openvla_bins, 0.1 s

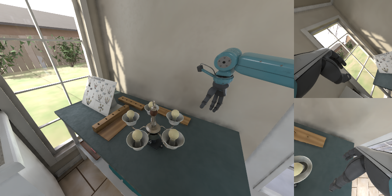R 296 45 477, -38 89 27, 81 18 56, 93, tips 15 -7 124, 21 101 125, 4 100 125. L -582 -224 67, -18 46 87, 26 87 -41, 30, tips 16 -24 124, 21 -69 125, 4 -69 125. Base. Head -18 28. Camera 535, 0 -88 -48

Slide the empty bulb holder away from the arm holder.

128 128 128 128 128 128 247 128 128 128 128 128 128 128 128 128 128 128 128 128 128 128 79 128 128 128 128 128 128 128 128 128 142 135 130 128 128
